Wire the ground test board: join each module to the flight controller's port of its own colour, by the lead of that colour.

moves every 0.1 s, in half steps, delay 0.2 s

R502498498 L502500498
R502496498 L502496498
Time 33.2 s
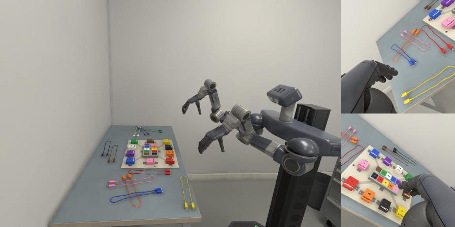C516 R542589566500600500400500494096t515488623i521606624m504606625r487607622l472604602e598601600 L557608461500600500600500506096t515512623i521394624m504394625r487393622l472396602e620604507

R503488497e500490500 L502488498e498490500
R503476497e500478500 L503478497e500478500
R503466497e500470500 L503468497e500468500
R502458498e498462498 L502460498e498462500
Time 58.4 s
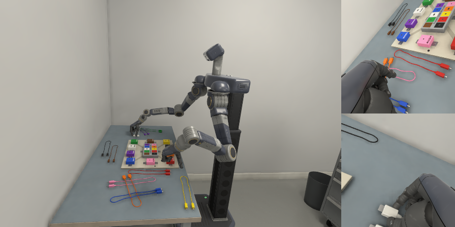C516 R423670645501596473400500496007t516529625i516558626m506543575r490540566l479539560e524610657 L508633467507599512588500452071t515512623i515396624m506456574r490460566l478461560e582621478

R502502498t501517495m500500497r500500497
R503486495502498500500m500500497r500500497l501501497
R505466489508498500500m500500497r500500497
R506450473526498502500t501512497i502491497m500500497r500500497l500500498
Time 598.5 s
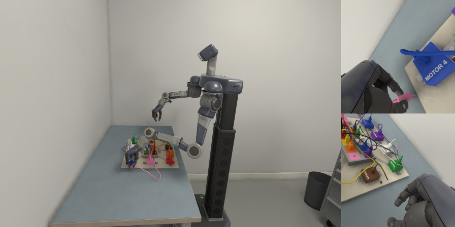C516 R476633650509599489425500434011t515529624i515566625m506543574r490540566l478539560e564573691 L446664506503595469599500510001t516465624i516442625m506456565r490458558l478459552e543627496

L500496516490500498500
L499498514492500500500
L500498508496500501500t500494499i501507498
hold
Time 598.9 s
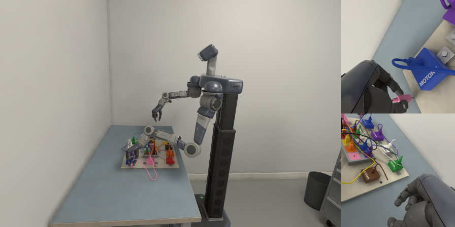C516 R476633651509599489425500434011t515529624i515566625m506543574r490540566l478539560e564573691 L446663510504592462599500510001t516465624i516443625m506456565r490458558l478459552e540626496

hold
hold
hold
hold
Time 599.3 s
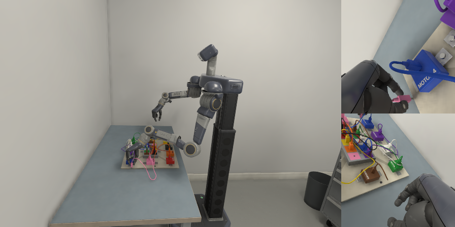C516 R476633651509599489425500434011t515529624i515566625m506543574r490540566l478539560e564573691 L445663511504592461599500510002t516466625i516443625m506456565r490458558l478459552e539626496

L503480497t500492498
L503456497
L504428501i501508497m500499499r500499499
L508408510498502500500t501492497l500499499e464482486
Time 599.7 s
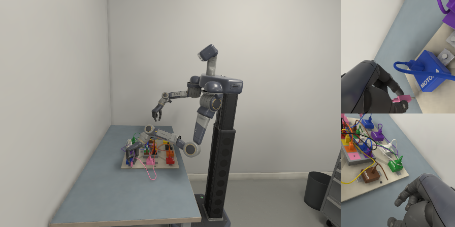C516 R476633651509599489425500434011t515529624i515566625m506543574r490540566l478539560e564573691 L445660510504592461599501510001t516466625i516443625m506456565r490458558l478459552e539626496

L511396523498504500500t501491497m500500499e452476485
L515392534498508498500t501489497i502510497m500500499r499500499
L520396548498510500500t501487496i502512496
L525404561496512499500t501486495i502513495m500500499
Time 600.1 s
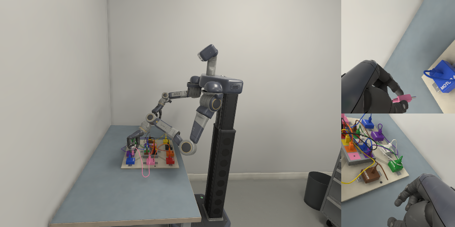C516 R476633651509599489425500434011t515529624i515566625m506543574r490540566l478539560e564573691 L447640514503592460600501508002t516465624i516443625m507455564r490457557l478458552e532623494

L531416574496514499500t501485495i502515494m500500499r500499499l500500499
L536428586496516499500t501483494i503517493
L540444595494516501500
L541458599494518501500e452468549
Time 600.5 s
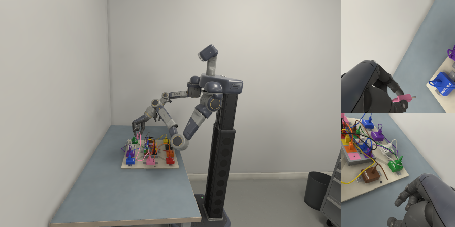C516 R476633651509599489425500434011t515529624i515566625m506543574r490540566l478539560e564573691 L452622527499591458600501499001t516465624i516443625m507455564r489457556l478458551e520616497

L540476599496520501500t502483494e471482559
L538490595496518501500t502484495i503515494e509516590
L540508595494518501500t501489496i502511496m500500499e530528597
L543524602494520501500t501491497i502509497e523516573
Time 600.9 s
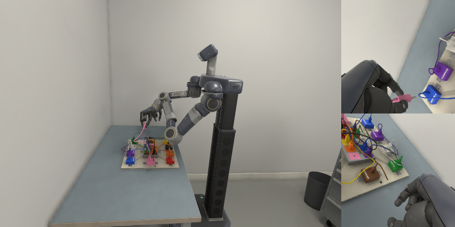C516 R476633651509599489425500434011t515529624i515566625m506543574r490540566l478539560e564573691 L461612551491589454599501483001t516465624i516443625m507455563r490457556l478458551e510611508

L541540599496520501500t501493498i501507498
L539556591495518503500m500500501
L534574579497516503500t501491498i501509497
L530588568498514502500t501492498i501508497
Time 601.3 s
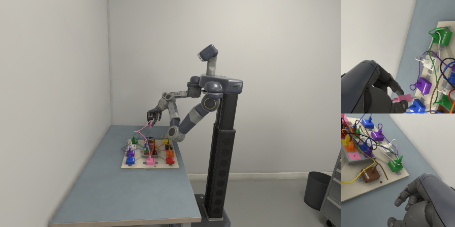C516 R476633651509599489425500434011t515529624i515566625m506543574r490540566l478539560e564573691 L469618574484586452595500469002t516465624i517443626m507455562r490457556l478458551e515615525

L524596550498510502500t501491498i501509497
L515600532500506502500t501489496i501511496
L510588519502504500500t501487496i501512496m500500499
L505566507t501485495i502514495
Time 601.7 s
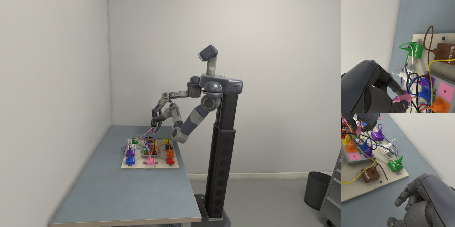C516 R476633651509599489425500434011t515529624i515566625m506543574r490540566l478539560e564573691 L475638587478584451592501461002t516465625i517443625m507455563r490457556l478458551e521619529

L504536501502502500500t502484495i503516494
L502512498t501488496i502513495
Lt501493498i501508497
L503498497
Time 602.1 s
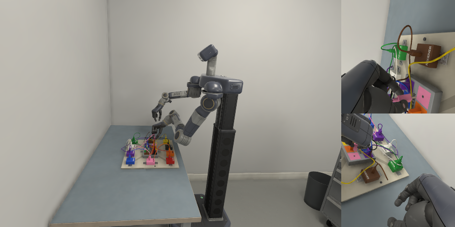C516 R476633651509599489425500434011t515529624i515566625m506543574r490540566l478539560e564573691 L475651589477585452591501459001t516465624i516443626m507455563r490457556l478458551e526622527

Lm500500501l501500501
hold
hold
hold
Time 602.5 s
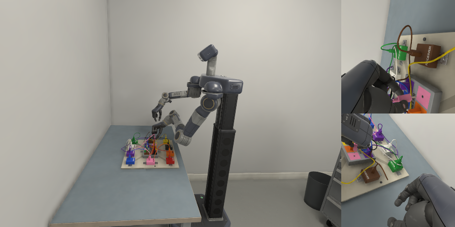C516 R476633651509599489425500434011t515529624i515566625m506543574r490540566l478539560e564573691 L475651589477585452591501459002t516465625i516443625m507455563r490457556l478458551e526622527

hold
hold
L502508500493500503500
L503518503487500505500
L505518505488500508500
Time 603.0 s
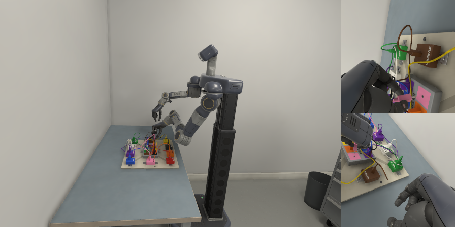C516 R476633651509599489425500434011t515529624i515566625m506543574r490540566l478539560e564573691 L475651589477585452591501459002t516465625i516443625m507455563r490457556l478458551e526622527

L503512503490500506500
L502508498
L499508496
L499508496500500500500
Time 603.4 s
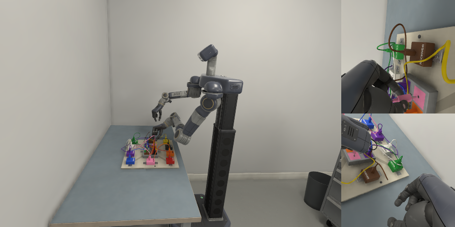C516 R476633651509599489425499434011t515529624i515566625m506543574r490540566l478539560e564573691 L476654590474579445591501459002t516465625i516443625m507455563r490457556l478458551e526621530

L499506496
L501508496
L503510497
L504510499
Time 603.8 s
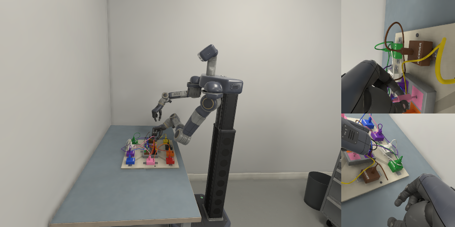C516 R476633650509599489425500434011t515529624i515566625m506543574r490540566l478539560e564573691 L475656589474579444591501459002t516465625i516443625m507455563r490457556l478458551e526621530

L504510499t500491497
L502508498t501490497i502510497
Lt501488496i502512495
Lt502487496i502514495m500500499
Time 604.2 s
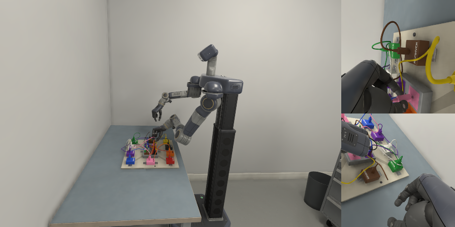C516 R476633651509599489425499434011t515529624i515566625m506543574r490540566l478539560e564573691 L475658589474579444591501459001t516465624i516443625m507455563r490457556l478458551e526622530

L503502497t502485495i502516494
Lt503483494i503518493
L503506495t503482494
L505512495
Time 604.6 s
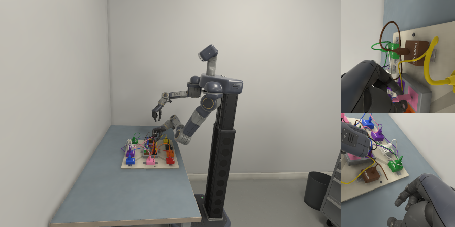C516 R476633651509599489425500434011t515529624i515566625m506543574r490540566l478539560e564573691 L475658589474579444591502459001t515465624i516443625m507455563r490457556l478458551e526622530

L505514495l500500499
L506516493
hold
hold
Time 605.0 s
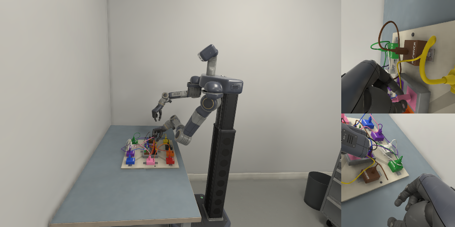C516 R476633651509599489425499434011t515529624i515566625m506543574r490540566l478539560e564573691 L475659589473579444591502459000t515464624i516443625m507455563r490457556l478458551e527622529

L503502497
L503496497
L502494498
L502494498
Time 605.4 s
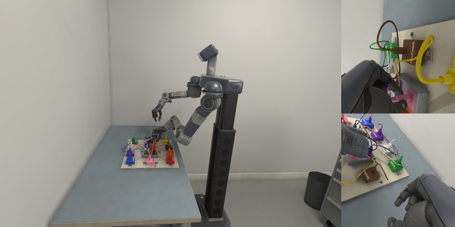C516 R476633651509599489425499434011t515529624i515566625m506543574r490540566l478539560e564573691 L475660589473579444591502459000t515464624i516443625m507455563r490457556l478458550e527622529

Lt502488496i503513495
Lt502486495i503515494
L502496498t501484494i503517493
Lt501483494i502519492
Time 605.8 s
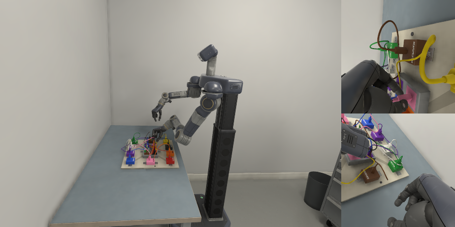C516 R476633651509599489425500434011t515529624i515566625m506543574r490540566l478539560e564573691 L475659589474579444591501459000t516464624i516443625m507455563r490457556l478458550e527622529

Lt501487496i502514495
Lt500496499i501505499
Lt500501500i501499500
Lt500502500i500498500
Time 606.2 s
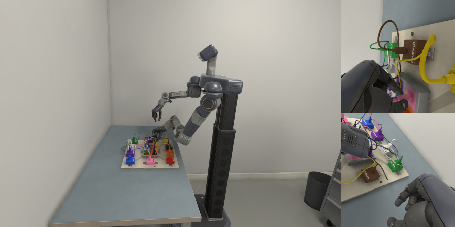C516 R476633651509599489425500434011t515529624i515566625m506543574r490540566l478539560e564573691 L475659589474579444591501459002t517465625i516442626m507455562r490457556l478458550e527622529

Lt500503500i500497500
Lt500504500i500496500
Lt499509500i499491500m500501505r500502503l500501503
Lm500501504r500501503
Lm500501508r500502507l501502506
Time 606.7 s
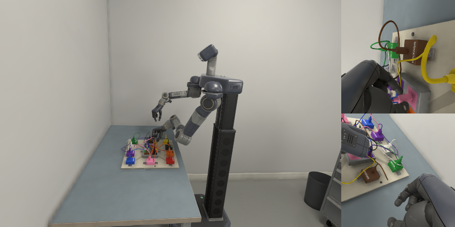C516 R476633651509599489425500434011t515529624i515566625m506543574r490540566l478539560e564573691 L475659589474579444591501459006t517468625i516439626m507455562r490457556l478458550e527622529

Lm500501507r500501503l501501503
Lm500500503r500500502l501502503
Lm499500502r500500502l501501503
L502496498m499500502e492494500
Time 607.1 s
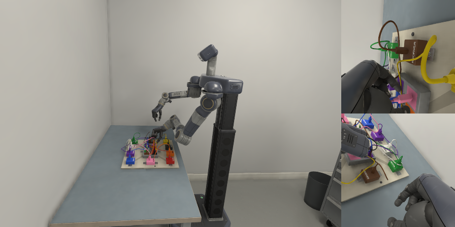C516 R476633651509599489425500434011t515529624i515566625m506543574r490540566l478539560e564573691 L475659589474579444591501459017t516475625i515431626m507457571r490459562l478460556e527622529

L507486506r500500502
L512474513m500500502r500500502l500500501
L519462516
L523450517
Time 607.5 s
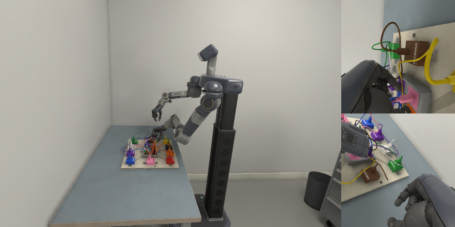C516 R476633651509599489425500434011t515529624i515566625m506543574r490540566l478539560e564573691 L476658590474579444591501459017t516476625i515431626m506457573r490459564l479462558e526621530

L517436508r500501501l500499501
L507422495500502500500
L500406480502508498500
L502394466502514498500
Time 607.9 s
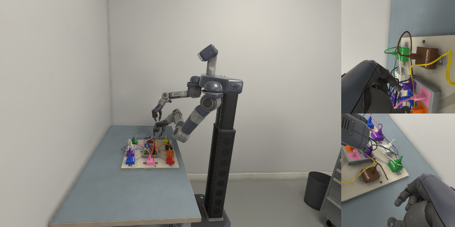C516 R476633651509599489425499434011t515529624i515566625m506543574r490540566l478539560e564573691 L480645593473579444591501459017t516476625i515431626m506457574r490459566l478461560e524619534

L503392448502520498500
L503398433503524497500e479496456
L503410421505530497500e484500443
L504418409505536495500
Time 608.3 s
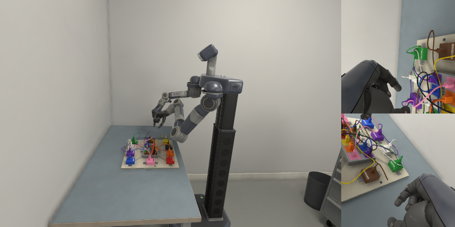C516 R476633651509599489425499434011t515529624i515566625m506543574r490540566l478539560e564573691 L479622585468581450585501447017t516476625i515431626m506457574r490460566l478461560e520617529

L502432398504540493500
L502444390504544493500
L503456384506546493500
L502466380504548493500
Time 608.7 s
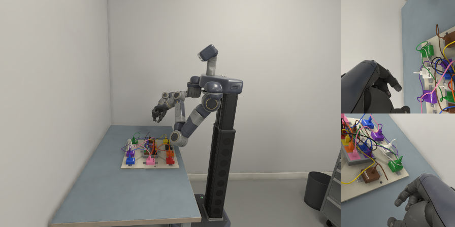C516 R476633651509599489425499434011t515529624i515566625m506543574r490540566l478539560e564573691 L479606564459584464567500425017t516476625i515431626m506457574r490460566l478461560e519619515

L501480377502550490500
L501492377502552490500
L499504377502552490500e534494430
L498516379503550488500e536484412
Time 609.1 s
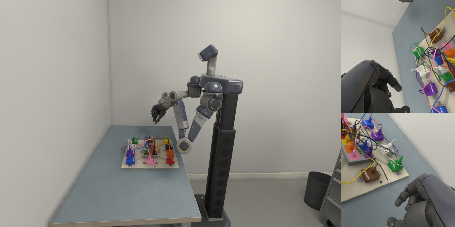C516 R476633650509599489425499434011t515529624i515566625m506543574r490540566l478539560e564573691 L479599538454587483535500406017t516476625i515431626m506457574r490460566l478461560e527622499

L500532381501548488500e543478407
L498546387498546489500e550474413
L499566403498540491500e555474426
L501580422499532494500e558478441
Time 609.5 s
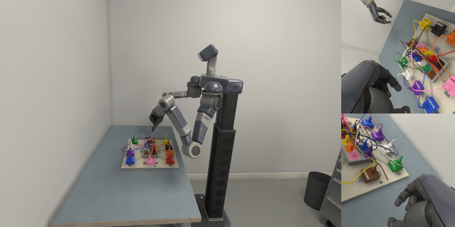C516 R476633650509599489425499434011t515529624i515566625m506543574r490540566l478539560e564573691 L478605513458591501497500400017t516476625i515431626m506457574r490460566l478461560e536619481

L501578451499520496500e550486460
L501566476498510498500e538492478
L502538492e523498491
L502510498
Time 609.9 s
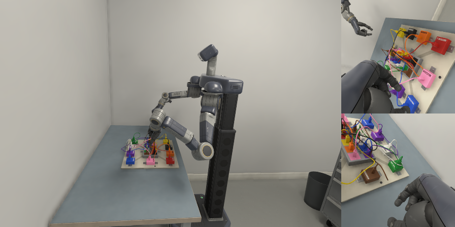C516 R476633650509599489425500434011t515529624i515566625m506543574r490540566l478539560e564573691 L478621499464593509477501403017t516476625i515431626m506457574r490460566l478461560e548615468

L502500500
hold
hold
hold
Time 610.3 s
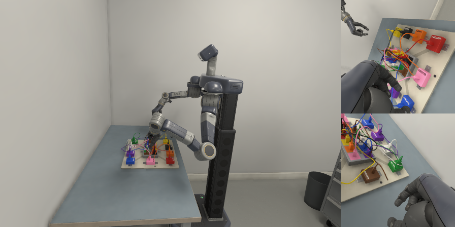C516 R476633650509599489425500434011t515529624i515566625m506543574r490540566l478539560e564573691 L478625498464593509476500403017t516476625i515431626m506457574r490460566l478461560e551615467

hold
hold
hold
hold
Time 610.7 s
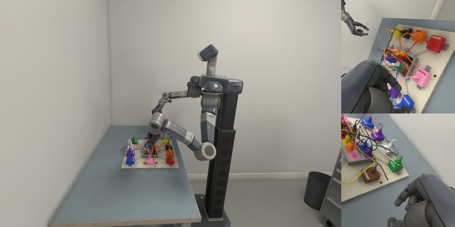C516 R476633650509599489425500434011t515529624i515566625m506543574r490540566l478539560e564573691 L478625498464593509476500403017t516476625i515431626m506457574r490460566l478461560e551615467

hold
hold
hold
hold
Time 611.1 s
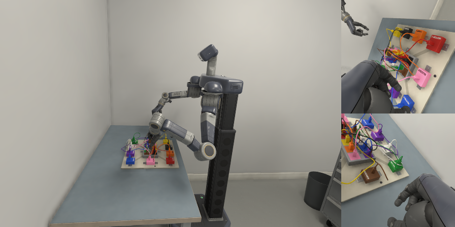C516 R476633650509599489425500434011t515529624i515566625m506543574r490540566l478539560e564573691 L478625498464593509476500403017t516476625i515431626m506457574r490460566l478461560e551615467

done
